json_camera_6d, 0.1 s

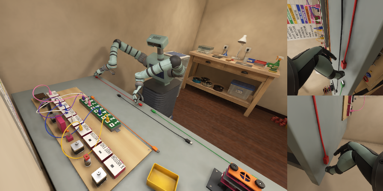R -457 -200 1271, -63 31 71, -65 29 -70, 28, tips 13 11 105, 13 67 105, 5 37 62. L -28 45 963, 42 91 -4, 67 -28 69, 27, tips 13 -12 104, 13 -67 105, 5 -36 62. Base. Camera 565, 12 -85 -51
{"right": {"position": [-0.457, -0.200, 1.271], "rotation": [0.428, 0.904, -0.022, -0.652, 0.291, -0.700], "gripper": 0.028, "thumb": [0.013, 0.011, 0.105], "index": [0.013, 0.067, 0.105], "middle": [0.005, 0.037, 0.062]}, "left": {"position": [-0.028, 0.045, 0.963], "rotation": [-0.617, 0.315, 0.721, 0.665, -0.281, 0.692], "gripper": 0.027, "thumb": [0.013, -0.012, 0.104], "index": [0.013, -0.067, 0.105], "middle": [0.005, -0.036, 0.062]}, "base": [0.000, 0.000, 0.000]}

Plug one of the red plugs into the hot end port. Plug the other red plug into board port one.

{"right": {"position": [-0.458, -0.189, 1.278], "rotation": [0.435, 0.900, -0.017, -0.642, 0.297, -0.707], "gripper": 0.012, "thumb": [0.013, 0.023, 0.105], "index": [0.013, 0.055, 0.105], "middle": [0.005, 0.037, 0.062]}, "left": {"position": [-0.028, 0.057, 0.968], "rotation": [-0.614, 0.307, 0.727, 0.673, -0.278, 0.686], "gripper": 0.010, "thumb": [0.013, -0.024, 0.104], "index": [0.013, -0.055, 0.105], "middle": [0.005, -0.036, 0.062]}, "base": [0.000, 0.000, 0.000]}
